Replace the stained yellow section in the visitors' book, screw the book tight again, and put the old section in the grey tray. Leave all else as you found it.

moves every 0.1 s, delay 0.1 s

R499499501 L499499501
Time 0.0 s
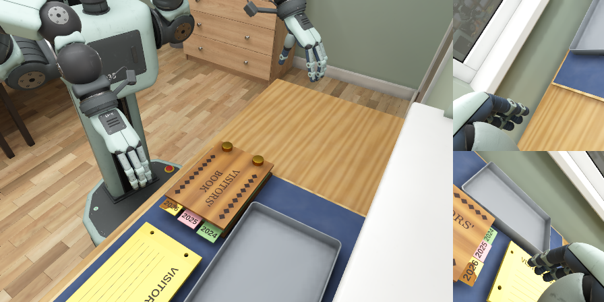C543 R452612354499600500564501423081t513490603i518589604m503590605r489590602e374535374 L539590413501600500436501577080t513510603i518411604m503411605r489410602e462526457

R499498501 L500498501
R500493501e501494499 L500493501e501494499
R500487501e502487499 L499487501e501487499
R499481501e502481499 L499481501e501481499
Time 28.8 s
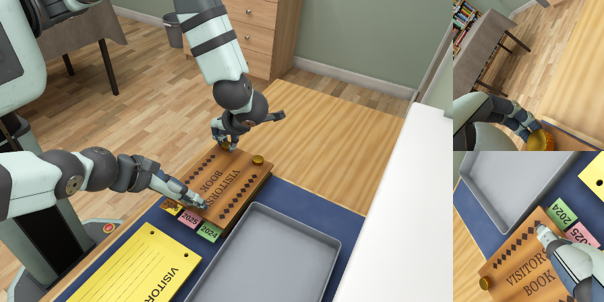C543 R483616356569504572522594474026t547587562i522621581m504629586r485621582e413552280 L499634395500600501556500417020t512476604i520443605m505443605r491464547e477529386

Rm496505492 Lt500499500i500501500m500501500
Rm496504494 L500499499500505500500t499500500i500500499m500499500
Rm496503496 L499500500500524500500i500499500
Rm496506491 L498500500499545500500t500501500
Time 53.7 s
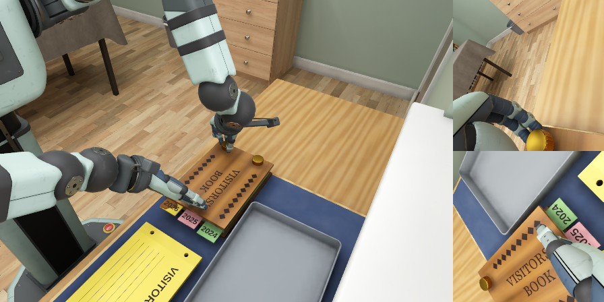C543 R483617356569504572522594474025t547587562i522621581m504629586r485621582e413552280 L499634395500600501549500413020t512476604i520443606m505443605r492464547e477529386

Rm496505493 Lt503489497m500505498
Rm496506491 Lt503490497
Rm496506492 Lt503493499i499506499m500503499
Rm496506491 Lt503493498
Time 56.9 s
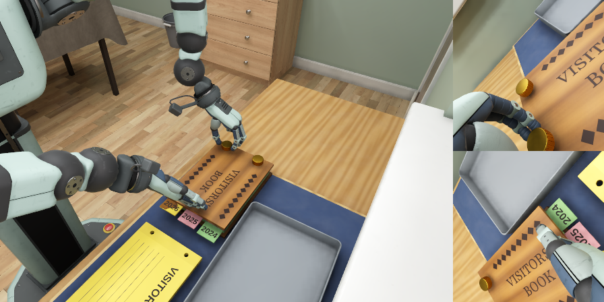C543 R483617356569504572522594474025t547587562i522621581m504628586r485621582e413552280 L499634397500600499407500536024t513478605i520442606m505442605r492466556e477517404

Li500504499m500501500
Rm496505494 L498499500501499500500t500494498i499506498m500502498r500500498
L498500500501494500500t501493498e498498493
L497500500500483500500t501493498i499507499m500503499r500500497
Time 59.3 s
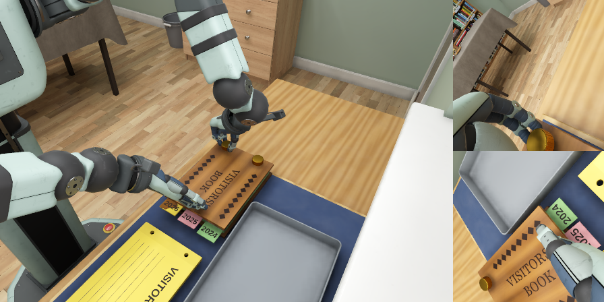C543 R483617356569504572522594474025t547587562i522621581m504629584r485621582e413552280 L499634395500600500556500417020t512476604i520442606m505443605r492464547e478529387

Rm496508490 L499499500500512500500t500501500i501500500m500499500
Rm496507491 L498499500500533500500t500501500i500499500
Rm496506493 L497499500500550499500t500501500m500499500
Rm496504495 L497499501500556499500t500501500i500499500m500499500
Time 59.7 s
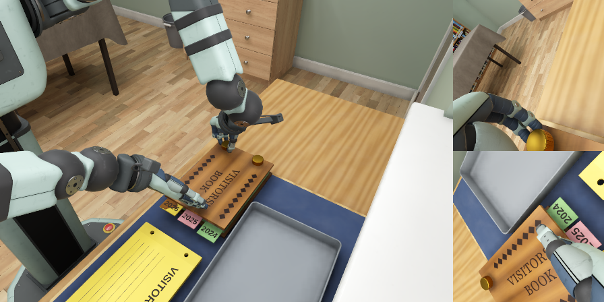C543 R483616356569503572522594474026t547587562i522621581m504630585r485621582e413552280 L499634395500600500527500404024t512478604i521441606m505442605r492464547e473525380

L498499502500556500500t500503500i500497500m500497500
Rm496506492 L499500502500556500500
Rm496505492 L499500502499556500500t500503500r500501501
L499500501499557500500i499500499r500501504
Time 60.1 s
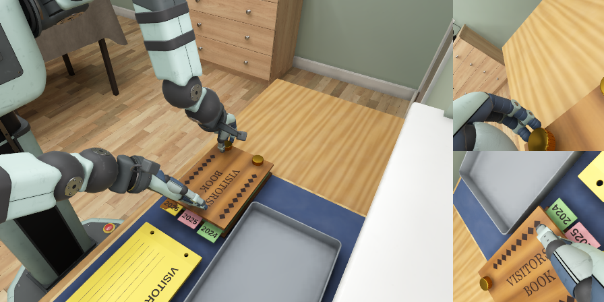C543 R483617356569503572522594474025t547587562i522621581m504629586r485621582e413552280 L498634396500600501446500416029t512481604i521438606m505439605r492464547e466520373

L500499501499552500500t500502500r500502505
Rm496505493 L500499501499543499500m500499500r500502505e508498513
Rm496506491 L500500501499537499500r500501504e506499509
L500500500499534500500e509498515
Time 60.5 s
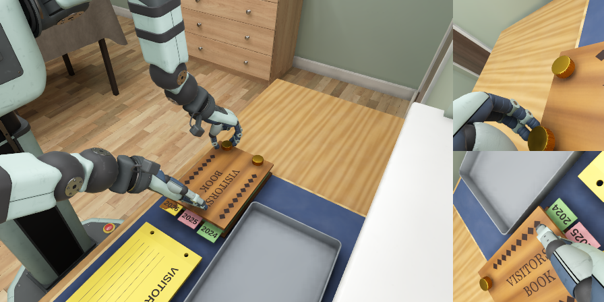C543 R483617356569504572522594474025t547587562i522621581m504628587r485621582e413552280 L498634397500600500404500471031t512482604i520438605m505439605r492467552e468519377

L500499499499532500500
L500499500499530500500
Rm497506490 L501499500500530500500
Rm497506490 L501499499500526499500
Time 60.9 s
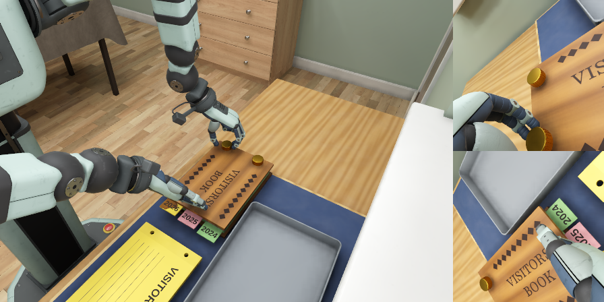C543 R483617356569503572522594474025t547587562i522621581m503628587r485621582e413552280 L498634397500600500401500517032t512483604i520438605m505438605r492466554e475517394

Rm497506490 L500499499499516499500
Rm496506490 Lr500500501
Rm496506489
Rm496506489 Lr500500501
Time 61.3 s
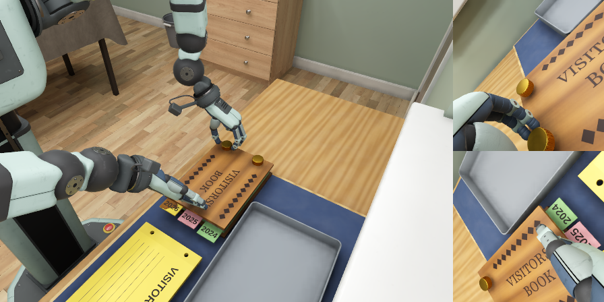C543 R483617356569504572522594474025t547587562i522621581m504628587r485621582e413552280 L499634397500600500407501536032t512483604i520438605m505438605r492466554e477518401

Rm496506488
Rm496507487 Lt501500500i500499500
Rm496507486 Lt501496500i500503500m500504500
Rm496509484
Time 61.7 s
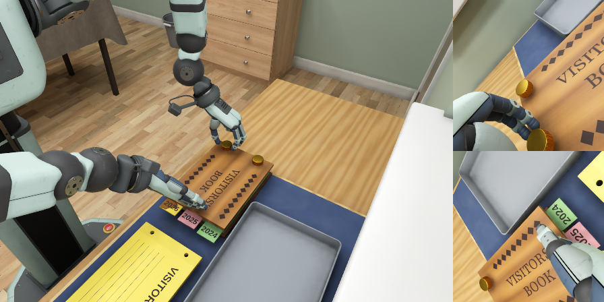C543 R483617356569504572522594474025t547587562i522621581m504629583r485621582e413552280 L498634397500600499407500536032t512483604i520438605m505438605r492466555e477518401

Rm496506490 Lt500496500i500504500m500505500
Rm496506492 L499499499500499500500t500497500i500504500m500505500
Lt500497500i500499500m501501500
Rm496506494 Lt500499500i499500500m500501499
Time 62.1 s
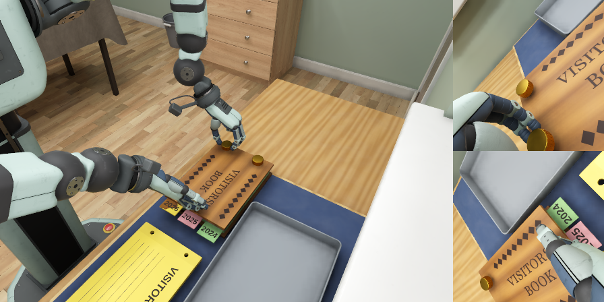C543 R483617356569503572522594474025t547587562i522621581m504629581r485621582e413553280 L499634397500600499406500535023t513478604i520442605m505443605r492466555e477518401

L498500500501491500500t501492498i499503499m500504498r500500499
Rm496506494 L497499500501480501500t501488497i499506499m500506498r500500497e489497469
Rm496506494 L497498499501473500500t501491497
Rm497506494 L498498500500471500500t502490497i500507498m500507497r500500498
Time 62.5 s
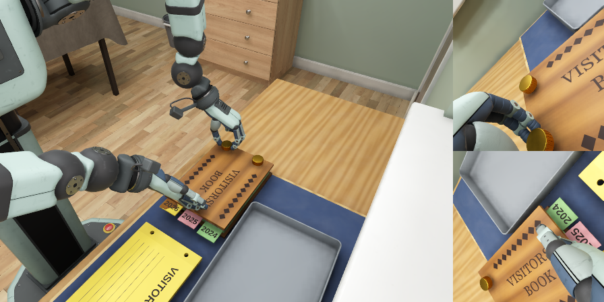C543 R483617356569504572522594474025t547587562i522621581m503629583r485621582e413552280 L498634397500600500401500511021t512475604i520441605m505443605r492466553e473517389

Rm497506494 L498498500500468500500t502489497i499508498m500509497r500500498
L498498500501465500500t502488497r500500498
L498498499501463499500r500500498
L499498499501457500500r500500498
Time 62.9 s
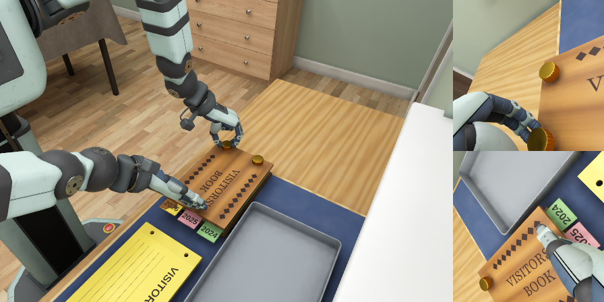C543 R483616356569504572522594474026t547587562i522621581m504629585r485621582e413552280 L498633396500600499405500469020t513475604i520441605m505443605r492466551e465519373

Rm497505494 L499498499501449500500t502488496r500499498
L499497499501444500500
L500497499501443500500
Rm496506491 L500498498501443500500m499507497r500499499
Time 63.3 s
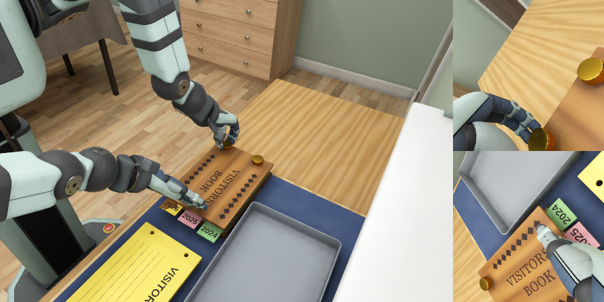C543 R483616356569504572522594474026t547587562i522621581m504629586r485621582e413552280 L498633396500600500452500412020t513476604i520442605m505444605r492466549e465520372

Rm496506492 L500499499501443500500
Rm496505493 L501498499500443500500
Rm496505492 L501498499500445500500
L500498500500460501500
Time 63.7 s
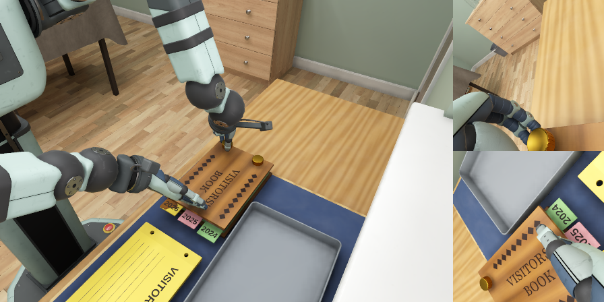C543 R483616356569504572522594474026t547587562i522621581m504629586r485621582e413552280 L499632395501600500533500406020t513476604i519442605m504445604r492465548e474525382

L499499501500482501500
hold
Rm496505493
Rm496506491 Lt500487496m501505498r500499499
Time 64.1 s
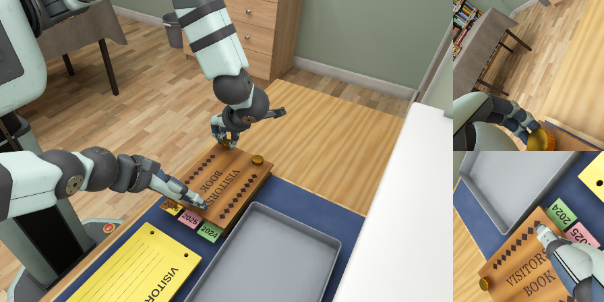C543 R483617356569504572522594474025t547587562i522621581m504629586r485621582e413552280 L499632395500600500557500418020t513476604i519442605m504445604r492465548e476527385

Rm496505492
Rm496506491 L499498500
Rm496505492 L499496500
Rm496506490 L499495500500502500500
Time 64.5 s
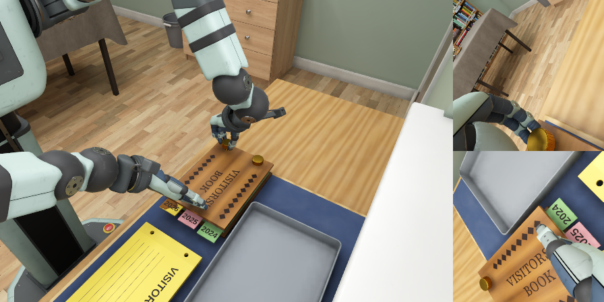C543 R483617356569504572522594474025t547587562i522621581m504629586r485621582e413552280 L499632395500600500556500417020t513476604i520442605m505444605r492464547e476526385

Rm496505491 L499495500500507500500
Rm496506490 L498495498500517500500
Rm496505491 L496496495500533500500
Rm496506490 L495498492500547500500
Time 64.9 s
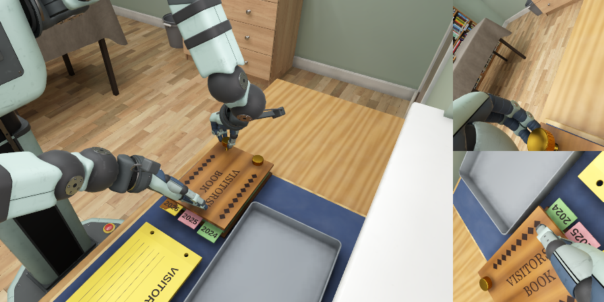C543 R483617356569504572522594474025t547587562i522621581m504629586r485621582e413552280 L499630395500600500540500408020t513476604i520442605m505444605r492464547e472523380

Rm496505491 L494499490500553500500
Rm496506489 L493500488500554500500
Rm496506489 L494500488499554499500
Rm496507487 L494502488499553500500e484495486
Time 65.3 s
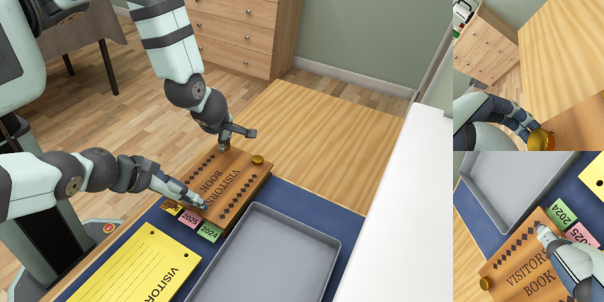C543 R483617356569503572522594474025t547587562i522621581m504629586r485621582e413552280 L496630390500600500464500407020t513476604i520442605m505444605r492464547e461518369

Rm496507487 L495504488499553500500e496499496
Rm496508485 L496506489499553500500e503502502
Rm496507486 L497507491499552500500
Rm496507485 L498507494499548499500
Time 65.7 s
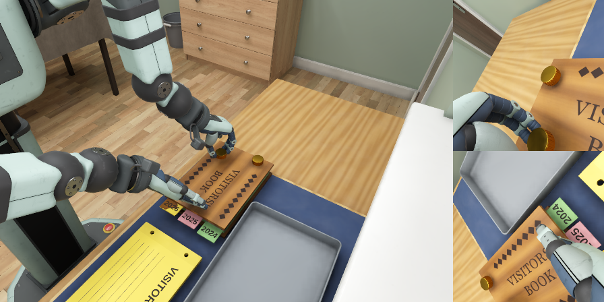C543 R483616356569503572522594474026t547587562i522621581m504630585r485621582e413552280 L494632385500600500408500460020t513476604i520442605m505444605r492464547e461518369

Rm496507485 L500506497499533499500
Rm496506488 L501505499499517499500
L500503499500507500500
Rm496506491 L499502499
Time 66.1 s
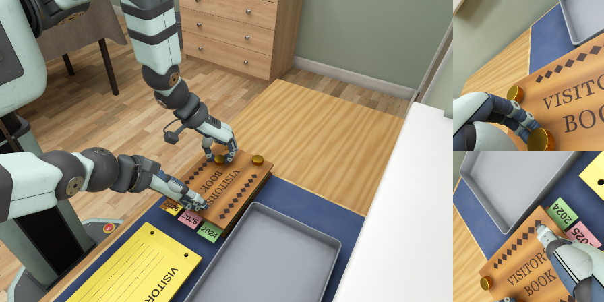C543 R484617356569503572522594474026t547587562i522621581m504629580r485621582e413553280 L495635384501600500400501501020t513476604i520442605m505444604r492464547e466519374

Rm497507493
hold
Rm497506494
hold
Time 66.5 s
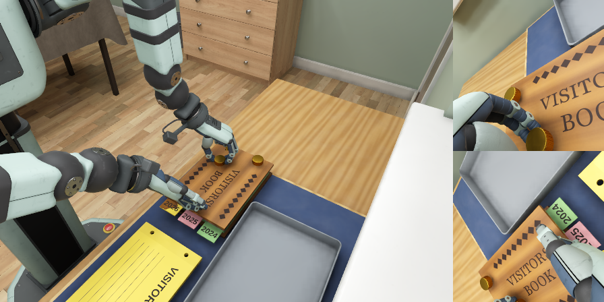C543 R483616356569503572522594474026t547587562i522621581m504630581r485621582e413552280 L494635384500600500400500502020t512475604i520442605m505444605r492464547e466519374

Rm496506494 Lt502491498i500505499m500505499
Lt500498500i500501500m500501500
Rm497506494 Lt500501500i500499500m500499500
Rm497505494 L499499500500501500500
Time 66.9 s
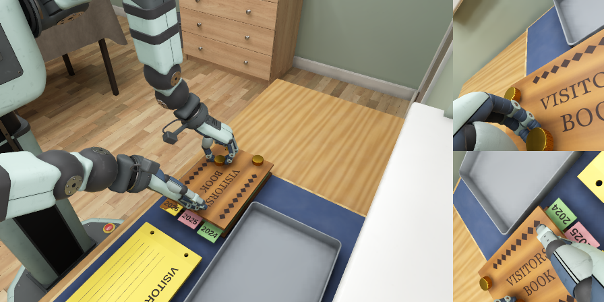C543 R483616356569504572522594474026t547587562i522621581m504630583r485621582e413552280 L494635384500600500400500502021t512476604i520441605m505443605r492464547e466519374

L500496500t500501500i500499500m500499500
Rm496505494 L503489500499502500500
Rm496505494 L509485501499504500500t500503500i500497500m500497500
Rm496505494 L521487501500509500500t500507500i500494500m500494500r500501503
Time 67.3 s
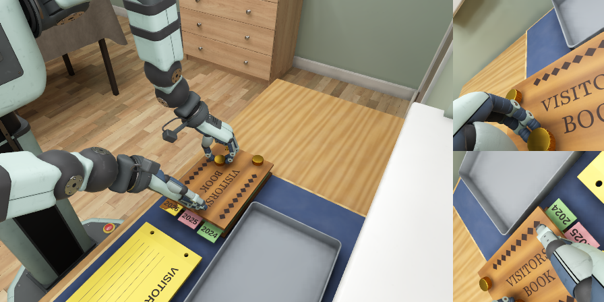C543 R483616356569504572522594474026t547587562i522621581m504629584r485621582e413552280 L495632383500600499400500504024t512478604i520440605m505442605r492464547e466515378

Rm496505494 L533491501500514500500t500507500i500495500r500502505
L539493501500516500500i500498500m500496500r500502506
Rm496504494 L539494502500516500500t501503500r500501505
Rm496505492 L532495501500514500500
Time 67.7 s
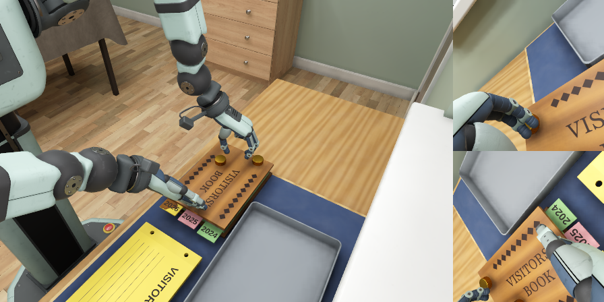C543 R483616356569504572522594474026t547587562i522621581m504630585r485621582e413552280 L509628384500600500403500524036t512484604i520435605m505436605r492466552e472512393

Rm496505493 L522496501500510499500r500500502
Rm496505494 L511498500500505499500
Rm496504495 L503499500500502500500
hold
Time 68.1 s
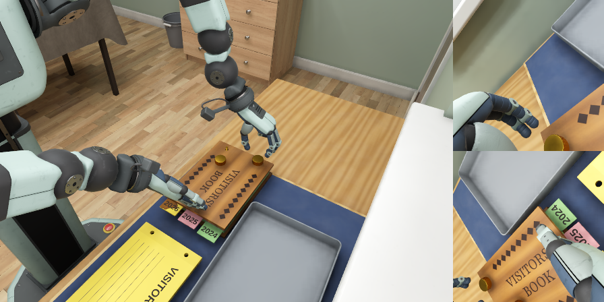C543 R483616356570504572522594474026t547587562i522621581m504629585r485621582e413552280 L518627385500600500407500536038t513486604i520435605m505435605r492466555e473513397

Rm496505493
Rm496505494 L499501500
L499505500
L499510500
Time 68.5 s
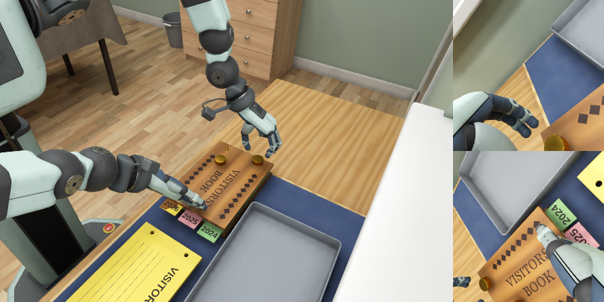C543 R483616356569504572522594474026t547587562i522621581m504629586r485621582e413552280 L518628385500600500407500536038t513486604i520435605m505435605r492466555e474514397

Rm495502497 L499514499
L499515499
L500511500
Rm495505492 L500506500
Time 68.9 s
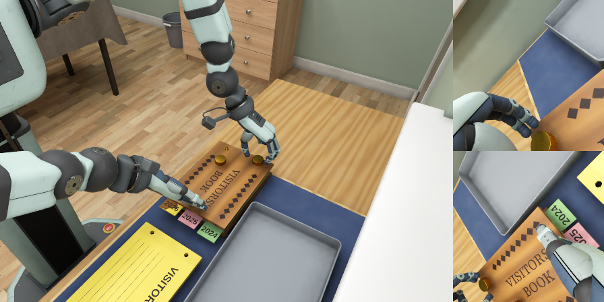C543 R483617356570504572521594474025t547587562i522621581m504628587r485621582e413552280 L518634384500600500407500536038t513486604i520435605m505435605r492466555e476519396

L499502500
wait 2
Rm496502496
Rm496505491
hold
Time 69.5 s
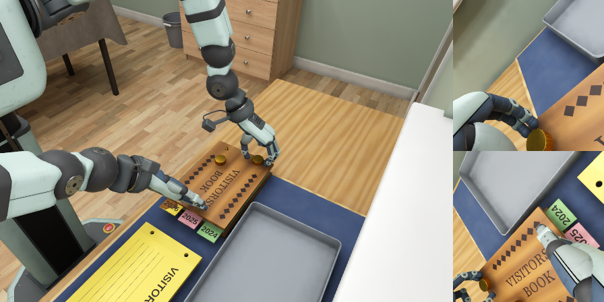C543 R483617356569504572522594474025t547587562i522621581m503628587r485621582e413552280 L517635384500600500407500536038t513486604i520435605m505435605r492466555e477519396

Rm496506490
Rm496506490
Rm496506490
Rm496505490
hold
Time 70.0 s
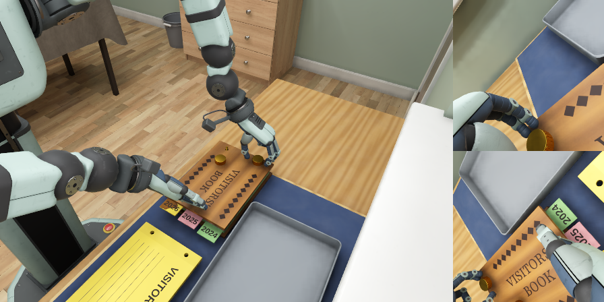C543 R483617356569504572522594474025t547587562i522621581m503629585r485621582e413552280 L517635384500600500407500536038t513486604i520435605m505435605r492466555e477519396

L500499500t500499500i500502500m500502500
Rm497508487 Lt500495500i500505500m500505500
Rm497506493 Lt500492500i500508500m500508500
L499500500500499500500t500496500i500504500m500505500
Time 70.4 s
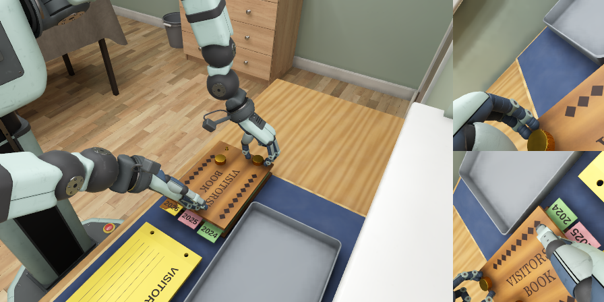C543 R483617356569504572522594474025t547587562i522621581m503629582r485621582e413552280 L518634385500600500407500536029t513481604i520440605m505440605r492466555e477519396

L499500500t500497500i500504500m500505500
Rm497505494 Lt500498500i500499500m500504500
Rm497505494 L499499500500495500500t500497500i500499500m499500500
Rm497505495 L498500500500479500500m500499500
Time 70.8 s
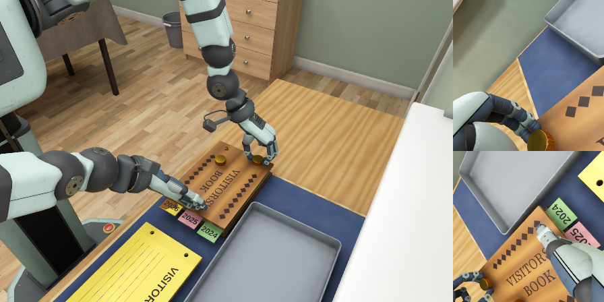C543 R483617356569504572522594474025t547587562i522621581m504629584r485621582e413552280 L518635385500600500405500532024t513479604i520441605m505443605r492466555e476519395

L497500500500464500500t500497500i500503500m500504499
L498499499501454500500t501490498i499507499m500508498r500500498
L499499498501449500500t502482494i499511497m500511496
Rm497506493 L499499499501446500500t503475490i498513496m499514494r500500498
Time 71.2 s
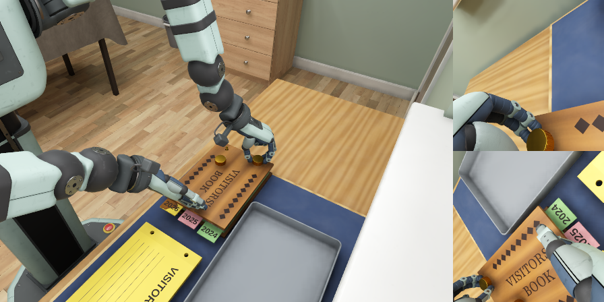C543 R483617356569504572522594474025t547587562i522621581m504628585r485621582e413552280 L517635384499600500404499471020t512476604i520443605m505444605r492466554e473521383

Rm497506493 L499499499501443499500r500500498
Rm497505494 L500498499502442499500t504475490i498514496m499515494r500500498
L500498499501443500500r500500498
L501498499501443500500t504476490r500500498
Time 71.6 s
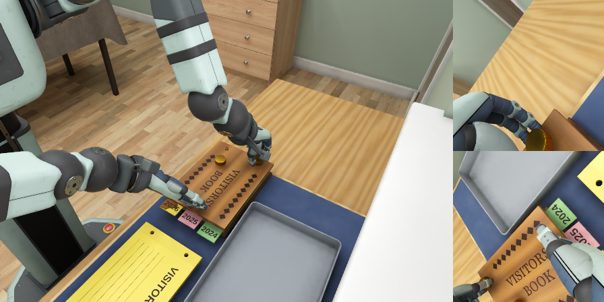C543 R483617356569504572522594474025t547587562i522621581m504629586r485621582e413552280 L517635383500600500457500409018t512475604i521443605m504445605r492466551e473530377

L501498499501443500500t504479492i498512497m501513495r500500498
L501498500501444499500t504482493i498510497m501511495r500500498
L502498500501443499500t504485496i498509498m500510496r500499498
L502498500500455500500t504488496i498507498m499509496
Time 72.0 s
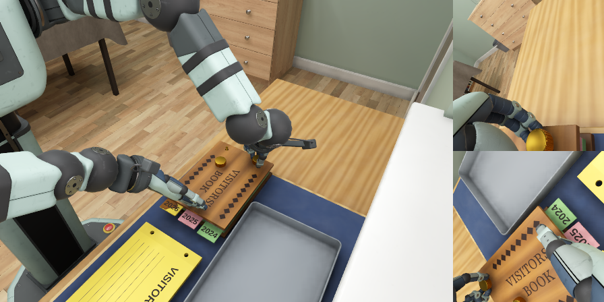C543 R483617356569504572522594474025t547587562i522621581m504629586r485621582e413552280 L518635383500600501540501408019t511476604i520443605m505445606r492466549e475548375

L501498499500479500500t504489497i498506498m500508496r500499499
Lt503491498m500508497r500499499
Lt502488497i499509498m500509496
Rm496505493 Lt502482494i499512497m500512495
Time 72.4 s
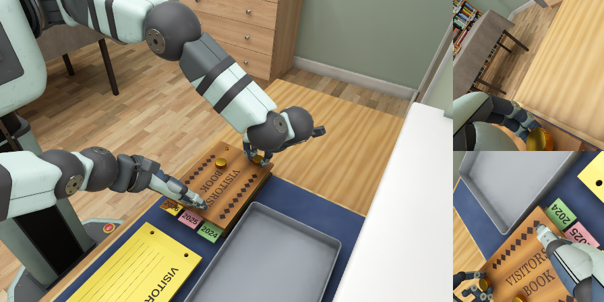C543 R483617356569504572522594474025t547587562i522621581m504629586r485621582e413552280 L518635383500600501557501418019t513475604i520442605m505445606r492464547e475554374

Lt501491498i499506499m500506498
L500498501500502500500t500501500i499500500m500500501
L500498502500515500500i499499500m500499500
L499499502499537500500t500501500e500464502
L498499502499552500500t500501500i500499500m500499499
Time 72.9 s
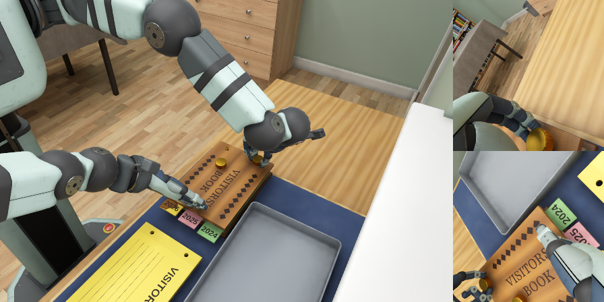C543 R483617356569504572522594474025t547587562i522621581m504629586r485621582e413552280 L518635383500600501535501406023t513477604i520440606m505443606r492464547e475547375

L497499501499557500500t500501500
L497499501500557500500t500504500i500496500m500496500
L498499501500557499500t500505500m500496500
L498500502499556499500t500504500i500499500m500496500r500501502
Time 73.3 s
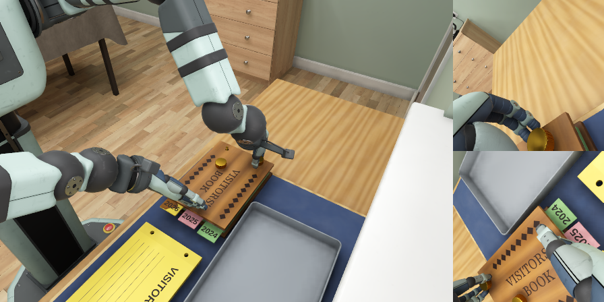C543 R483617356569504572522594474025t547587562i522621581m504629586r485621582e413552280 L517634383500600501454501411030t513481604i520437606m505439606r492464547e473529377

L498500502499557500500r500501504
L499500502499556500500m500500499r500502505
L500500502499553500500t499501500i500501499r500501505
L500499501499550500500
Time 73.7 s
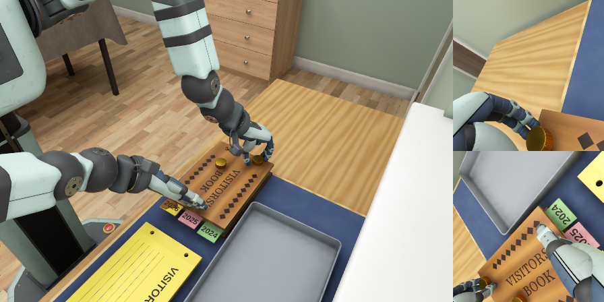C543 R483617356569504572522594474025t547587562i522621581m504629586r485621582e413552280 L517635384500600500404500473032t513482604i520438606m505438605r492466553e473521384

L501499501499548499500i500501500r500500502
L501499500499546499500
L501499500499531499500
hold
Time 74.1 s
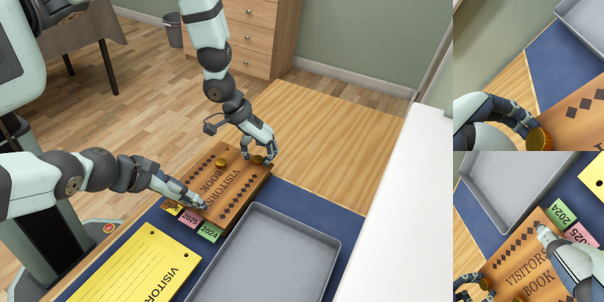C543 R483617356569504572522594474025t547587562i522621581m504629586r485621582e413552280 L517634385501600500406501533032t512483604i520438606m505438605r492466554e477519398

L499499499500503500500
Lr500500501
hold
hold
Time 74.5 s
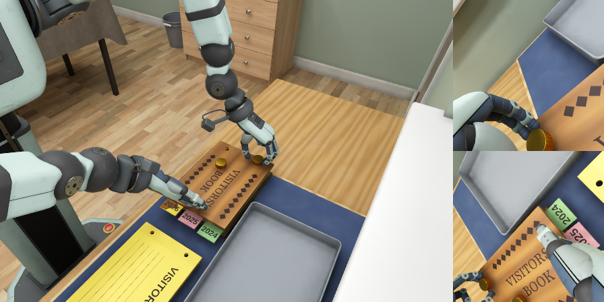C543 R483617356569504572522594474025t547587562i522621581m504629586r485621582e413552280 L517634385501600500407501536032t512483604i520439606m505438605r492466555e477519398

hold
Rm497506493
L499501500
hold
Rm497504494
Rm496503495
